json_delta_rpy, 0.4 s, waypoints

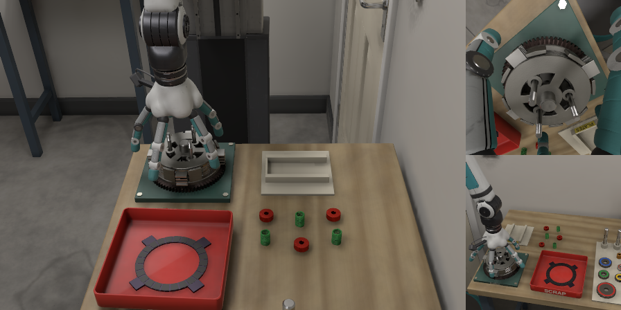R 478 -20 920, 0 0 -100, -1 100 0, 158, tips 0 -89 147, 106 -34 134, 53 72 147, -53 73 147, -105 -34 136. Base. Camera 1372 173 1562, -80 -8 -59, -7 100 -5

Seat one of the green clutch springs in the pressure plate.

{"arm": {"position": {"x": 0.4, "y": -0.5, "z": 56.4}, "rotation": {"roll": 0.0, "pitch": 0.1, "yaw": 0.0}, "thumb": {"thumb_x": 0.0, "thumb_y": -0.5, "thumb_z": -0.5}, "index": {"index_x": 7.0, "index_y": -2.1, "index_z": -4.7}, "middle": {"middle_x": 0.2, "middle_y": 0.5, "middle_z": -0.4}, "ring": {"ring_x": 0.2, "ring_y": 0.0, "ring_z": 0.2}, "little": {"little_x": -7.9, "little_y": -2.7, "little_z": -7.0}}}
